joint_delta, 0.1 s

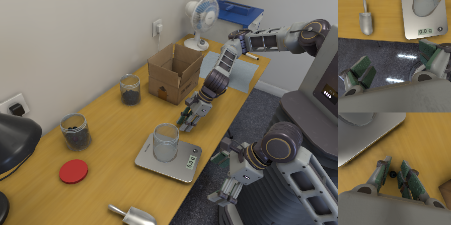R joints 36 60 -53 125 -138 77 54, 527 -232 28, 45 2 -89, 5 -100 0, 27. L joints 37 34 -38 124 -138 99 30, 538 106 141, 42 -19 -89, -41 -91 0, 112. Torso joints 260. Camera 780 416 731, -20 -71 -68, -97 22 5

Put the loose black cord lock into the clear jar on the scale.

R500501501500502500499485
